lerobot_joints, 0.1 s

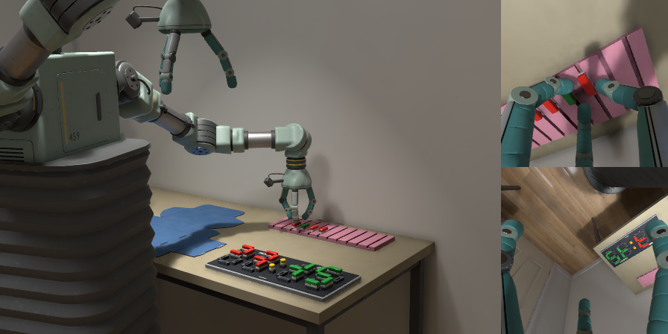R joints 119 23 -78 103 -106 133 129, 382 -65 506, 0 0 -100, 0 100 0, 142, tips 0 -82 147, 71 41 147, -71 41 147. L joints 15 58 -1 65 91 -109 -6, 374 648 48, 0 0 -100, -94 35 0, 31, tips 0 23 147, 20 -12 146, -20 -12 146. Torso joints 457. Base. Camera 898 -1109 590, -35 91 -21, 94 35 -3
{"right_j1.pos": 119.0, "right_j2.pos": 22.7, "right_j3.pos": -77.7, "right_j4.pos": 103.0, "right_j5.pos": -106.4, "right_j6.pos": 132.7, "right_j7.pos": 128.8, "right_grip.pos": 100, "right_thumb_x.pos": 0.0, "right_thumb_y.pos": -81.8, "right_thumb_z.pos": 146.7, "right_index_x.pos": 70.7, "right_index_y.pos": 40.8, "right_index_z.pos": 146.7, "right_middle_x.pos": -70.7, "right_middle_y.pos": 40.8, "right_middle_z.pos": 146.7, "left_j1.pos": 14.7, "left_j2.pos": 58.4, "left_j3.pos": -1.4, "left_j4.pos": 65.0, "left_j5.pos": 91.3, "left_j6.pos": -108.8, "left_j7.pos": -5.9, "left_grip.pos": 21, "left_thumb_x.pos": 0.0, "left_thumb_y.pos": 23.4, "left_thumb_z.pos": 146.6, "left_index_x.pos": 20.0, "left_index_y.pos": -11.6, "left_index_z.pos": 146.3, "left_middle_x.pos": -19.9, "left_middle_y.pos": -12.0, "left_middle_z.pos": 146.4, "t1.pos": 457.0, "forward.pos": 0.0, "left.pos": 0.0, "turn_left.pos": 0.0}

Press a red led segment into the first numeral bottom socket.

{"right_j1.pos": 119.0, "right_j2.pos": 22.7, "right_j3.pos": -77.7, "right_j4.pos": 103.0, "right_j5.pos": -106.4, "right_j6.pos": 132.7, "right_j7.pos": 128.8, "right_grip.pos": 100, "right_thumb_x.pos": 0.0, "right_thumb_y.pos": -81.8, "right_thumb_z.pos": 146.7, "right_index_x.pos": 70.7, "right_index_y.pos": 40.8, "right_index_z.pos": 146.8, "right_middle_x.pos": -70.7, "right_middle_y.pos": 40.8, "right_middle_z.pos": 146.8, "left_j1.pos": 15.6, "left_j2.pos": 56.7, "left_j3.pos": -2.1, "left_j4.pos": 62.3, "left_j5.pos": 88.6, "left_j6.pos": -106.4, "left_j7.pos": -8.6, "left_grip.pos": 21, "left_thumb_x.pos": 0.0, "left_thumb_y.pos": 22.7, "left_thumb_z.pos": 146.0, "left_index_x.pos": 20.1, "left_index_y.pos": -12.0, "left_index_z.pos": 145.7, "left_middle_x.pos": -19.9, "left_middle_y.pos": -11.8, "left_middle_z.pos": 146.4, "t1.pos": 457.0, "forward.pos": 0.2, "left.pos": 0.0, "turn_left.pos": 0.0}
